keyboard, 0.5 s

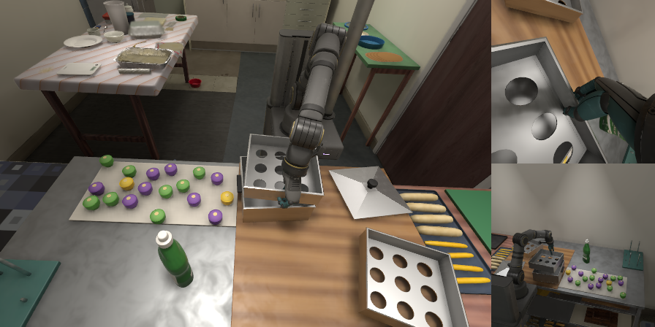R 128 530 371, -23 90 37, 7 39 -92, 0, tips 13 34 104, 21 46 105, 5 44 105. Base. Camera 1554, 3 73 68, 100 -4 0

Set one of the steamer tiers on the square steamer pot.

> f1 q2
